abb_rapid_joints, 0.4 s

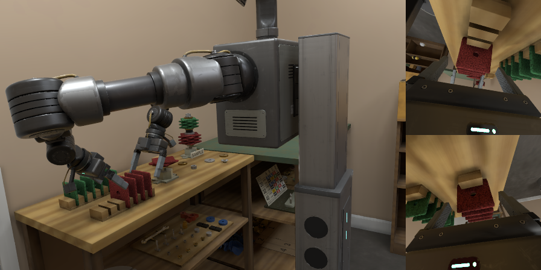R joints 80 2 -89 92 -61 -10 86, 466 134 91, 1 50 -87, -100 3 0, 110. L joints 82 64 -98 105 -47 28 44, 466 284 100, -2 -71 -71, 100 -3 -1, 110. Torso joints 720. Base. Camera -313 910 418, 55 -82 -19, -84 -55 -6
T_ROB_R: MoveAbsJ [79.7,1.7,-89.0,91.6,-60.7,-9.6,86.1], vmax, fine, tool0;
T_ROB_R: g_MoveTo 109.7;
T_ROB_L: MoveAbsJ [81.6,64.2,-97.7,104.6,-46.7,27.6,43.8], vmax, fine, tool0;
T_ROB_L: g_MoveTo 110.0;
Set_torso [720.5];
Set_base [0.0,0.0,0.0];

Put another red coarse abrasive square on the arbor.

T_ROB_R: MoveAbsJ [76.8,0.5,-90.8,88.4,-58.2,-11.2,82.7], vmax, fine, tool0;
